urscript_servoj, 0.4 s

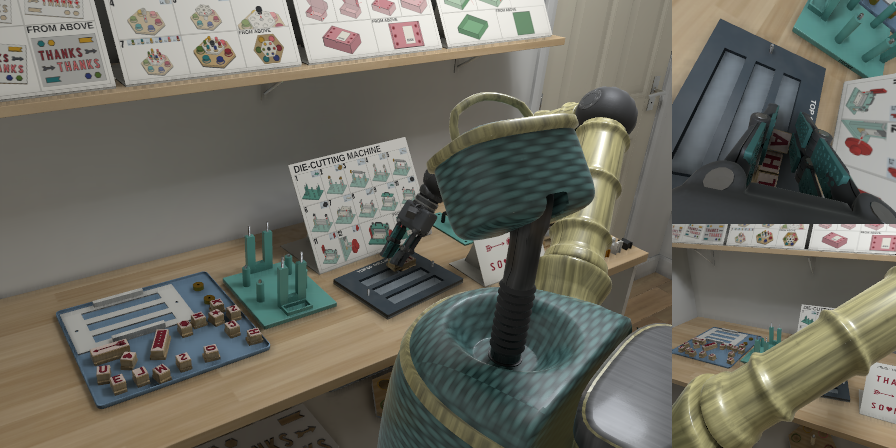R joints 162 53 -17 99 -11 -51 66, 634 -580 65, 19 51 -84, 98 -14 14, 26. Torso joints 528. Camera -225 672 914, 58 -68 -45, -75 -66 3
servoj([2.8267, 0.9315, -0.2979, 1.7300, -0.1902, -0.8830, 1.1446])
rq_move(196)
set_torso([0.528])

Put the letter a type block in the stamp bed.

servoj([2.7927, 0.9241, -0.2906, 1.7163, -0.1844, -0.9015, 1.1513])
rq_move(255)
